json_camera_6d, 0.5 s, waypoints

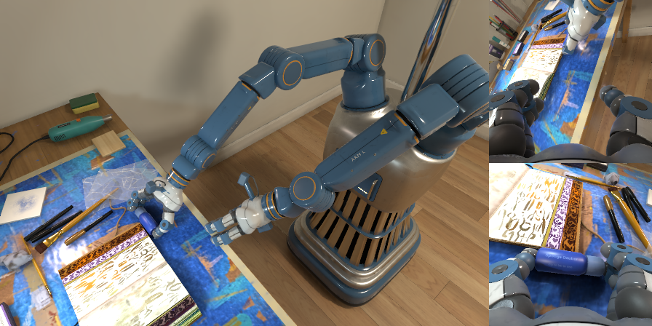R -253 142 839, -63 78 7, -69 -59 43, 80, tips 0 -52 116, 15 48 118, -15 53 117. L -41 135 734, -80 36 49, 41 -28 87, 77, tips 0 50 116, 15 -49 118, -15 -49 118. Camera 718, -3 -70 -71
{"right": {"position": [-0.253, 0.142, 0.839], "rotation": [-0.373, -0.223, -0.901, -0.685, -0.588, 0.429], "gripper": 0.080, "thumb": [0.000, -0.052, 0.116], "index": [0.015, 0.048, 0.118], "middle": [-0.015, 0.053, 0.117]}, "left": {"position": [-0.041, 0.135, 0.734], "rotation": [-0.445, -0.892, -0.077, 0.406, -0.278, 0.870], "gripper": 0.077, "thumb": [0.000, 0.050, 0.116], "index": [0.015, -0.049, 0.118], "middle": [-0.015, -0.049, 0.118]}}

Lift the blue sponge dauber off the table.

{"right": {"position": [-0.235, 0.136, 0.834], "rotation": [-0.333, -0.231, -0.914, -0.718, -0.567, 0.405], "gripper": 0.063, "thumb": [0.000, -0.044, 0.116], "index": [0.015, 0.044, 0.118], "middle": [-0.015, 0.042, 0.117]}, "left": {"position": [-0.041, 0.135, 0.734], "rotation": [-0.445, -0.892, -0.077, 0.407, -0.278, 0.870], "gripper": 0.078, "thumb": [0.000, 0.051, 0.116], "index": [0.015, -0.050, 0.118], "middle": [-0.015, -0.050, 0.118]}}
